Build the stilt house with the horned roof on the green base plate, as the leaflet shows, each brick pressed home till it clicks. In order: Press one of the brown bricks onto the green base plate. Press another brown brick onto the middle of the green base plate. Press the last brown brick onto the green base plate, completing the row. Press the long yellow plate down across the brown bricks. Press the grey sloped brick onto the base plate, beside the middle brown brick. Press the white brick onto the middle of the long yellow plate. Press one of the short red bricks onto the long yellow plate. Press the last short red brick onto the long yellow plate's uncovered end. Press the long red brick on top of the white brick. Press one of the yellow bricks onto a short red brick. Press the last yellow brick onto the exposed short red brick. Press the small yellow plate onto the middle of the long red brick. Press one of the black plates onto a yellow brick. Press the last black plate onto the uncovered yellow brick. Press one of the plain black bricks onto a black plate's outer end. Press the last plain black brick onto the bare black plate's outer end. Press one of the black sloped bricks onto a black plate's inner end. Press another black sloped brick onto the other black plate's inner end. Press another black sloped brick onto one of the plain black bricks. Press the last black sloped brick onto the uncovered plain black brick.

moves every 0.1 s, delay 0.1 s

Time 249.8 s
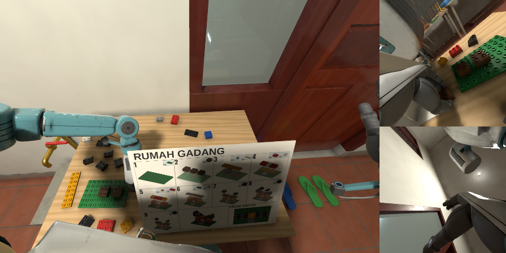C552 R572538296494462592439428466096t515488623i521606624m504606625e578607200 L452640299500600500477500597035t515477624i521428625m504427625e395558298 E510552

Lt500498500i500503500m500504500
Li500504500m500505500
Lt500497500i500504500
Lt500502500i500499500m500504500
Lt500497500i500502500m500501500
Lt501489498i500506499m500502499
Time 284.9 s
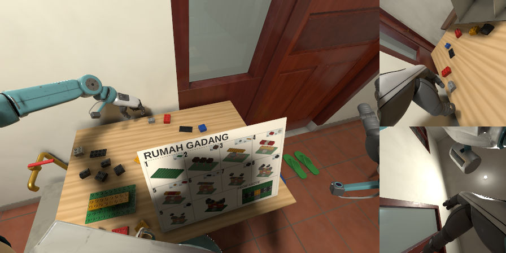C552 R572538296494462592439428466096t515488623i521606624m504606625e577607200 L438625368495598519404500471029t515484625i515423626m506457575e389553294 E510552

B505498485
hold
L499500499
hold
hold
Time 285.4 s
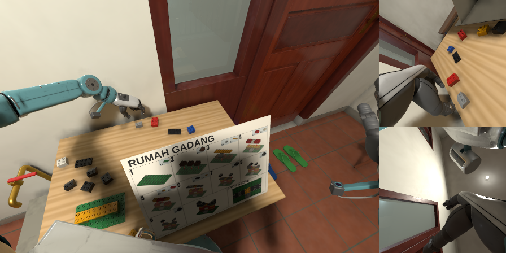C552 R572538296494462592439428466096t515488623i521606624m504606625e578607200 L438625369495598519404501471029t515484625i515423626m506457575e389553294 E510552

hold
hold
L497505500
L496509500500499501500
L497508500
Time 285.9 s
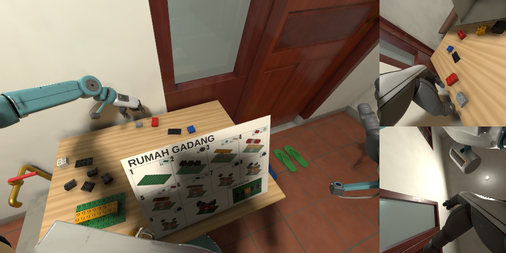C552 R572538296494462592439428466096t515488623i521606624m504606625e577607200 L437626368495598519404500470029t515484625i515423626m506457575e389553294 E510552

hold
hold
hold
L500512500
L500524500
L500528500
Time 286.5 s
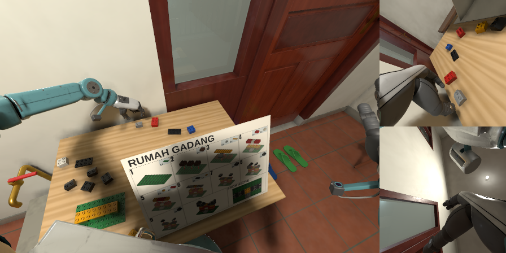C552 R572538296494462592439428466096t515488623i521606624m504606625e577607200 L437631368494598519405500470029t515484625i515423626m506457575e390557295 E510552

L501524501
L500519500
L500513500
L500506500
hold
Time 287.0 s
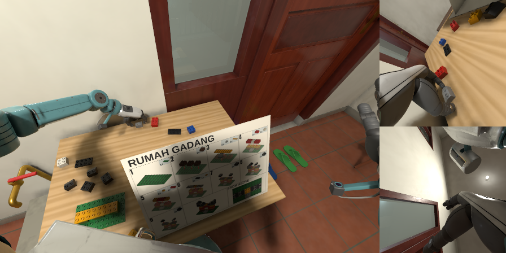C552 R572538296494462592439428466096t515488623i521606624m504606625e577607200 L437641368494598519405500470029t515484625i515423626m506457575e393562295 E510552

L500500500
Lt500494500i500506500
Lt500488500i500511500
Lt500496499i500503499m500500499
Lt500492498i501508498m500500497
Lt500497500i500504500m500499500
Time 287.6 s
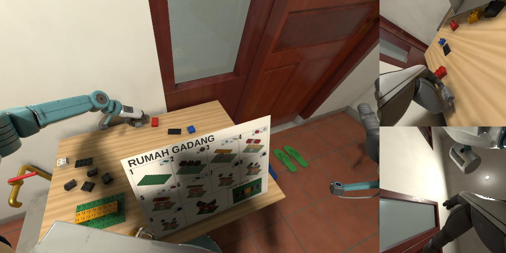C552 R572538296494462592439428466096t515488623i521606624m504606625e577607200 L437641369494598519405500470018t515476624i515430625m506457574e394562295 E510552

Lt500501501i500499501m500500501
Lt500499500i500501500m500500501
Lt501493498i501507498m500500497
Lt501489497i501511497
Lm500500497
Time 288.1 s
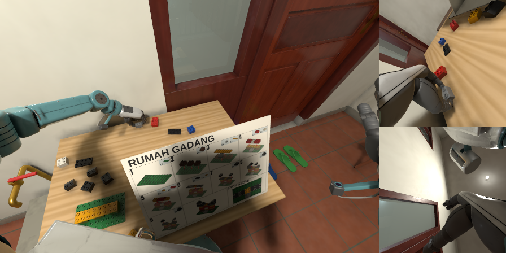C552 R572538296494462592439428466096t515488623i521606624m504606625e577607200 L437641369494598519405500470016t515475624i516432625m506457573e394562295 E510552

Lt500489497i501512497m500500497
Lt500489498m500500497
Lm500500497
Lm500500497
hold
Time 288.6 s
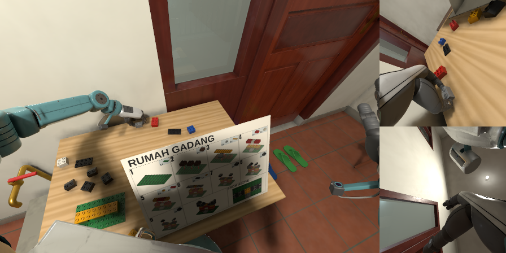C552 R572538296494462592439428466096t515488623i521606624m504606625e577607200 L437641369494598519405500470015t515474624i515433625m506456568e394562295 E510552

L500492500m500500497
L500477500
L499473488e482479492
L497482467m500499498e472479480
L496497458e473486476
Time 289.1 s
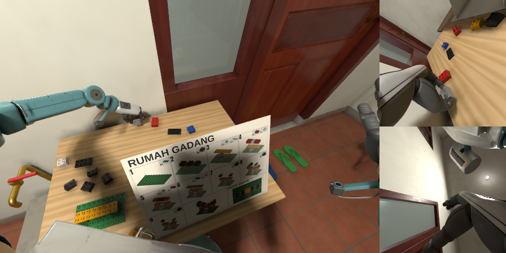C552 R572538296494462592439428466096t515488623i521606624m504606625e577607200 L436632362493598519405500470015t515474624i515433625m506456564e386555291 E510552

L497510464
L499513478
L500508490
hold
hold
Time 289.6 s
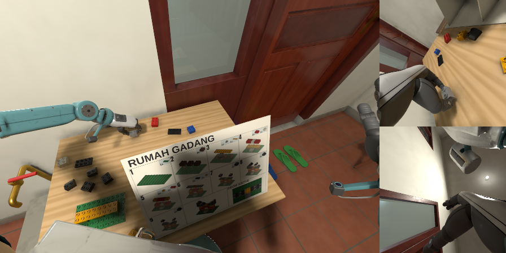C552 R572538296494462592439428466096t515488623i521606624m504606625e577607200 L436636352494598519405500470015t515474624i515433625m506455563e381554286 E510552

hold
L500506501t501490498i501509498
L500512500t501492498i501508498
L500512500i501507499
L500508500t500493499i501506499
L500505500t500494499
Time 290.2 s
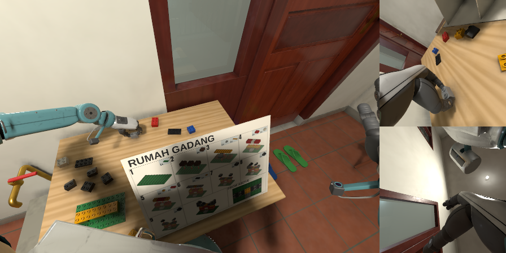C552 R572538296494462592439428466096t515488623i521606624m504606625e577607200 L436640352494598519405500470016t515474624i515432625m506455563e382556286 E510552

Lt500496499i501505499
Lt500498500i500502500
L500500500t500501500i500499500
Li500499500
Lt500502500i500498500
Lt500502500i500498500
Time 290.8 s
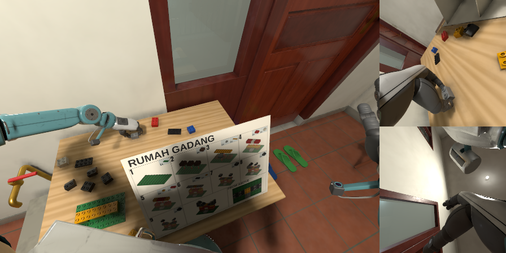C552 R572538296494462592439428466096t515488623i521606624m504606625e577607200 L436641352494598519405500470019t515476624i515430625m506455563e383556286 E510552

Lt500506500i500494500m500500502
Lt500507500i500494500m500501506
Li500495500
Lm500500506
Lm500500506
hold
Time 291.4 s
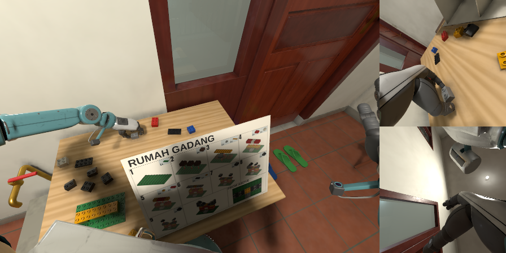C552 R572538296494462592439428466096t515488623i521606624m504606625e577607200 L436641352494598519405500470029t515483624i515423625m506456569e383556286 E510552

Lm500500503
hold
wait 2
L500499500
L500491500
L500482500
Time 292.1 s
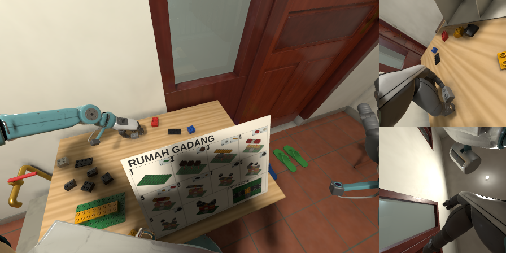C552 R572538296494462592439428466096t515488623i521606624m504606625e577607200 L436640352494598519405500470029t515484624i515423625m506456574e382556286 E510552

L499473500
L500469500
L500478500
hold
hold
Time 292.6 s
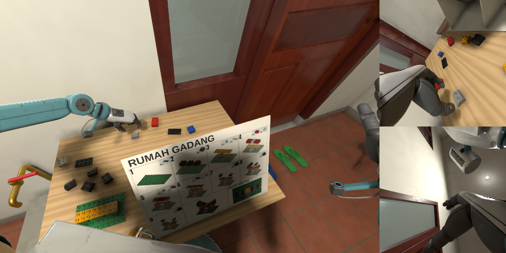C552 R572538296494462592439428466096t515488623i521606624m504606625e577607200 L435628352494598519405500470029t515484624i515423625m506456574e379551284 E510552

hold
L500500500t500501500i500498500
Lt500507501i499491501
Lt500517501i499482501
Lt500522500i500480500
Lt501520498i501481497
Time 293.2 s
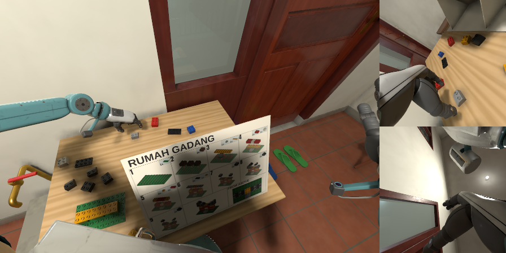C552 R572538296494462592439428466096t515488623i521606624m504606625e577607200 L435629352494598519405500470054t515499626i514405626m506456574e379551284 E510552

Lt501513497
hold
Lt500503499
hold
hold
L500498501495500498500
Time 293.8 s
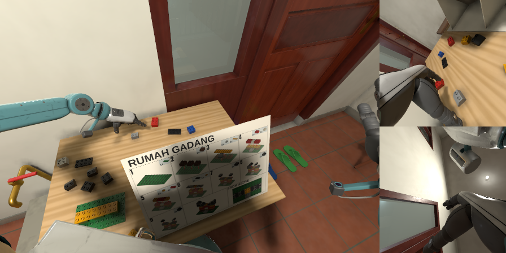C552 R572538296494462592439428466096t515488623i521606624m504606625e577607200 L435629352494598519405500470072t515512623i515394624m506456574e379551284 E510552

L499496503489500496500t500492502i500503501
L500495503487501496500t500486502i500508502
L501495503488501496500t500485500i500511502
L500497502492500498500t500488495i500512500
L500499501t500490489i500511494
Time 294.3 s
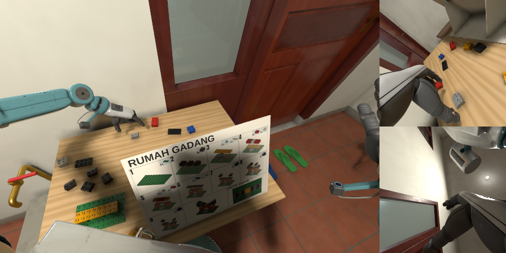C552 R572538296494462592439428466096t515488623i521606624m504606625e577607200 L436627352499600503404500471055t515500625i515402626m506456574e383552288 E510552

L500500500500500500500t501489484i500510489
Lt501490487i501511483
Lt500495492i501510487
Lt500497497i500503493
Lt500498499i499499501
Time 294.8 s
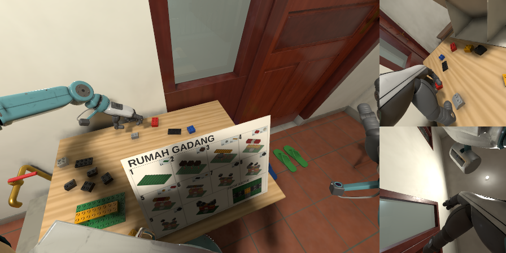C552 R572538296494462592439428466096t515488623i521606624m504606625e577607200 L436626352500600500404500470029t516483607i516422609m506456574e383553289 E510552

L500505500i500501500e501498502
L500510500
L500516500
L500520499
L500526499
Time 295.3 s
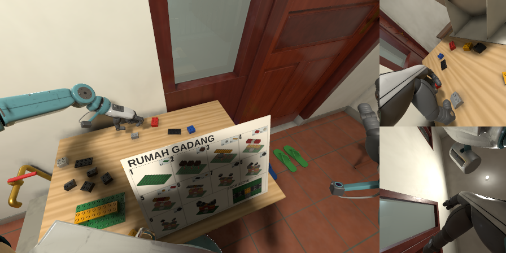C552 R572538296494462592439428466096t515488623i521606624m504606625e578607200 L436630352500600500404500470027t516482606i516424608m506456574e384553289 E510552

L500528500500501500500t500498500i500502500
L500524500
L500517500
L500509500i500502500
Li500501500
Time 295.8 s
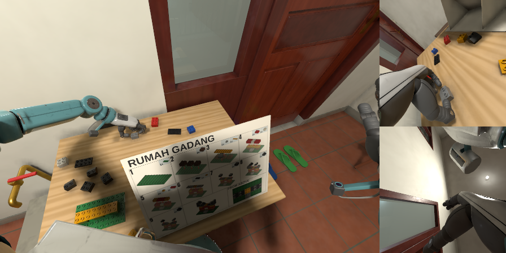C552 R572538296494462592439428466096t515488623i521606624m504606625e578607200 L436642352500600500404500471024t516480606i516426608m506456574e388560291 E510552

Li500502500
Lt500499500i500503500
Lt501495500i501505500
Li501505500
Lt501496500i501505500
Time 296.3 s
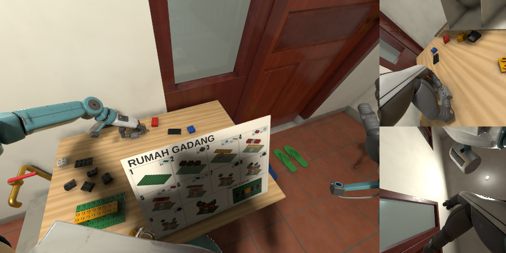C552 R572538296494462592439428466096t515488623i521606624m504606625e578607200 L436643352500600500404500471019t517477607i517431608m506456574e388560291 E510552

Lt500501500i500501500
Lt500500499i500502499m500500499
Lt500497498i500504498m500500497
hold
Lt500495499i501505499m500500497
Lm500500497
Li501506498m500500497
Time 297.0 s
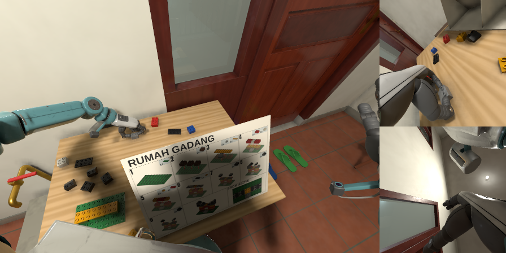C552 R572538296494462592439428466096t515488623i521606624m504606625e578607200 L436643352500600500404500471016t517475606i517433608m506456570e388560291 E510552

Lm500500497
Lm500500497
L500498500t500495498i501507497m500500497
L500488500t500492497i501510496m500500497
L502476499
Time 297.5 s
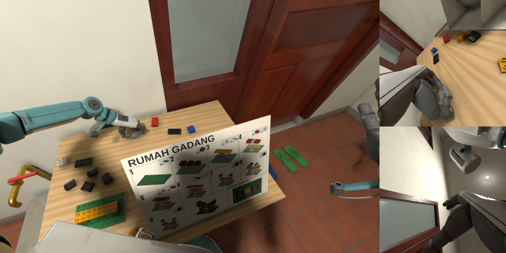C552 R572538296494462592439428466096t515488623i521606624m504606625e578607200 L436642352500600500404500471016t517475607i517433608m506456565e387559291 E510552

L508465496t501490497i502511496m500499498
L515461493e490477497
L525465489500501500500
L533474485
L533486485
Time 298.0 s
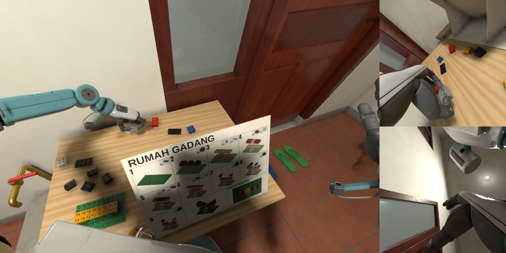C552 R572538296494462592439428466096t515488623i521606624m504606625e577607200 L442626349500600500404500472016t517475607i517433608m506455563e384551289 E510552

L528495487
L517500492500501499500
hold
hold
hold
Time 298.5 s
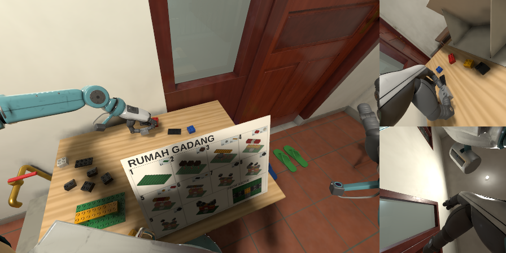C552 R572538296494462592439428466096t515488623i521606624m504606625e577607200 L453623344500600500404500473016t518475607i517433608m506455563e384550291 E510552

hold
B494502500
B483505501
B472508501
B462511501
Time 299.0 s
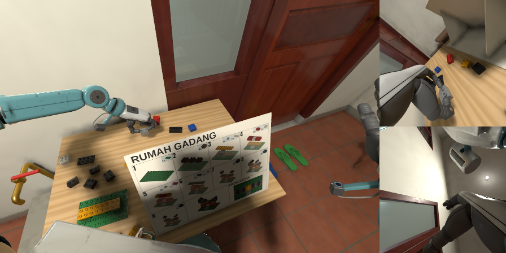C552 R572538296494462592439428466096t515488623i521606624m504606625e578607201 L453623344500600500404500473016t518475607i517433608m506455563e385550292 E510552

B453514501
Lt500490495 B446516501
B441517501
B439518501
B440518501
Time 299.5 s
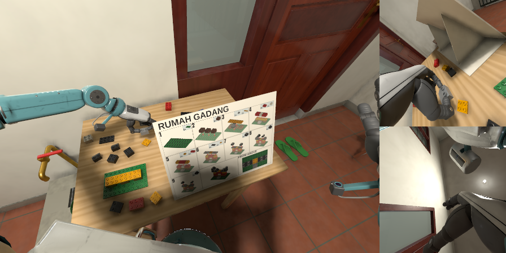C552 R572538296494462592439428466096t515488623i521606624m504606625e577607200 L453623344500600500404500473016t518475607i517433608m506455563e384550291 E510552

B442517501
B446516501
B452514501
B460512501
B470509501
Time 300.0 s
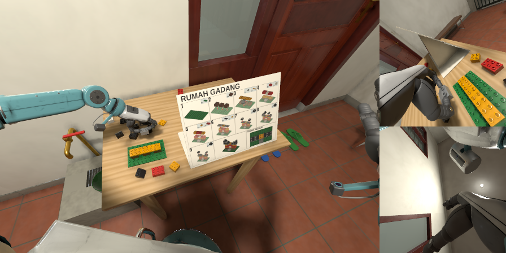C552 R572538296494462592439428466096t515488623i521606624m504606625e579607202 L453623344500600501404501473016t518475607i517433608m506455563e386550293 E510552

B481505501
B492502500
hold
hold
hold
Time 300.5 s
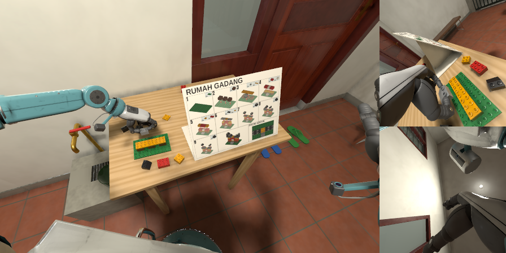C552 R572538296494462592439428466096t515488623i521606624m504606625e577607200 L453623344500600500404500473016t518475607i517433608m506455563e384550290 E510552

hold
hold
hold
L503509504
L505518508
L504524507
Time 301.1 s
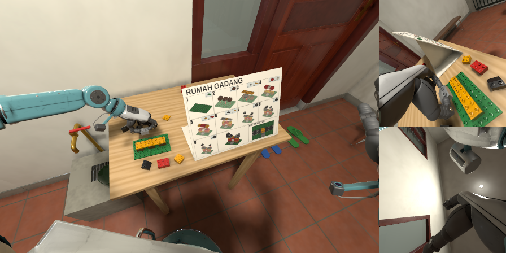C552 R572538296494462592439428466096t515488623i521606624m504606625e578607200 L454624345500600500404500473016t518475607i517433608m506455563e385551291 E510552

L502524503
L500515501
L500505500
hold
hold
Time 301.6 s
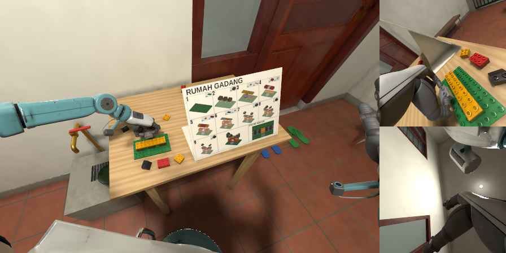C552 R572538296494462592439428466096t515488623i521606624m504606625e577607200 L455633346500600500404500473016t518475607i517433608m506455563e388555293 E510552

L500506500
L501512500499501501500
L501514500
L501513500
L500510499t499490496
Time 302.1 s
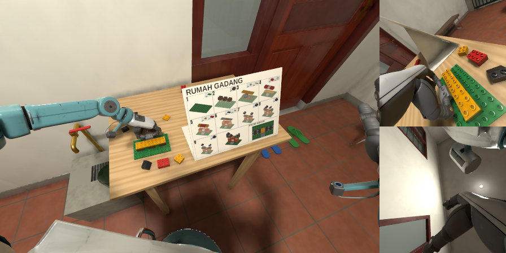C552 R572538296494462592439428466096t515488623i521606624m504606625e577607200 L455638346499600499403499474016t518475607i517433608m506455563e391558294 E510552

L500505499
L500502499
hold
hold
L500501500
L500503500
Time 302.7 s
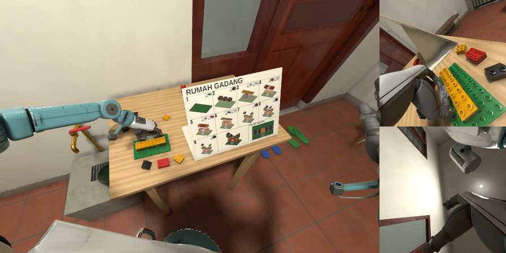C552 R572538296494462592439428466096t515488623i521606624m504606625e577607200 L455640346500600500404499474016t516475607i517433608m506455563e391559294 E510552

L500506500
L500507500
L500508500
L500508500500500500500
L500507500
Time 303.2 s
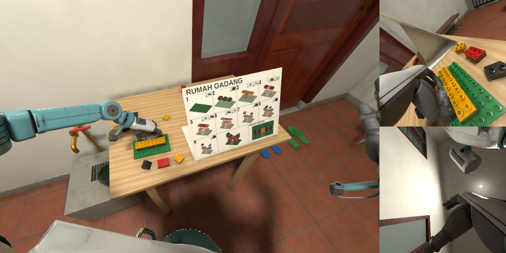C552 R572538296494462592439428466096t515488623i521606624m504606625e577607200 L455642346500600500404500474016t517475607i517433608m506455563e391560295 E510552

L500508499
L500509499
hold
hold
hold
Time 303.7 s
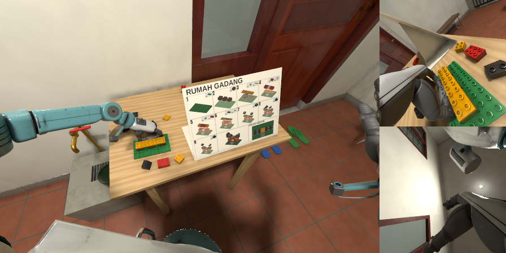C552 R572538296494462592439428466096t515488623i521606624m504606625e577607200 L455642347500600500404500473016t517475606i518433608m506455563e392561294 E510552

L500500500t500493498i501509497
Lt500498499i500503499
L500500500t500501500i500499500
Lt500502500
Lt500503500i500498500
L500499500t500503500i500498500
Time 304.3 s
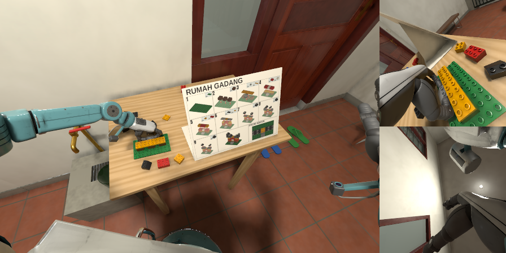C552 R572538296494462592439428466096t515488623i521606624m504606625e577607200 L455642346500600500404500473018t516476607i517432608m506455563e391561294 E510552

L500491500t499505500i499493500m500500502
L500482500m500501505
L500474500t500503500m500500506
L500472500m500500506
L500481500m500500505
